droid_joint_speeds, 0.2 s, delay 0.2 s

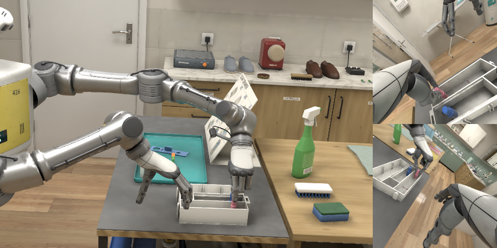R joints 73 43 -48 85 -118 75 -149, 711 -63 134, 2 1 -100, 93 37 2, 104, tips 9 -10 133, 25 112 135, 7 113 135, -11 113 131. L joints 88 36 -79 44 126 -58 -48, 844 147 85, 3 -7 -100, -44 90 -7, 0, tips 17 -38 133, 18 -61 135, 7 -49 68, -11 -47 60. Torso joints 645. Base. Camera 1211 -1119 760, -37 87 -33, 91 41 6

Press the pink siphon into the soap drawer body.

[0.00, -0.01, 0.00, -0.02, 0.00, -0.01, -0.01, 0.00, 0.000, 0.000, 0.000, 0.000, 0.000, 0.000, 0.000, 0.000, 0.000, 0.000, 0.000, 0.000, 0.00, -0.09, -0.12, -0.18, 0.15, 0.00, -0.13, 1.00, 0.000, 0.000, 0.000, 0.000, 0.000, 0.000, 0.000, 0.000, 0.000, 0.000, 0.000, 0.000, -0.001, 0.000, 0.000, 0.00]
